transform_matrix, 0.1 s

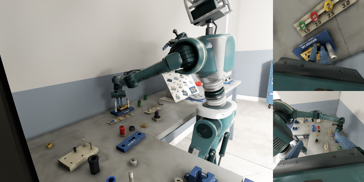R 358 -106 466, -5 90 -44, 99 11 11, 110. L 591 262 65, -1 0 -100, 70 71 -1, 12. Base. Camera -344 925 461, 72 -65 -24, -69 -72 -8
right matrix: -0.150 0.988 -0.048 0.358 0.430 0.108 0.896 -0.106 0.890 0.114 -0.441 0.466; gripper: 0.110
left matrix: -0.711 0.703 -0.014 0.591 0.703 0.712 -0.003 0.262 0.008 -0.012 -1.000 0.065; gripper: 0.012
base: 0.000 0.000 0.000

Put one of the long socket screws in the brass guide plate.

right matrix: -0.150 0.988 -0.048 0.358 0.430 0.108 0.897 -0.106 0.890 0.114 -0.440 0.466
left matrix: -0.712 0.703 -0.014 0.590 0.703 0.712 0.000 0.264 0.009 -0.010 -1.000 0.063; gripper: 0.000
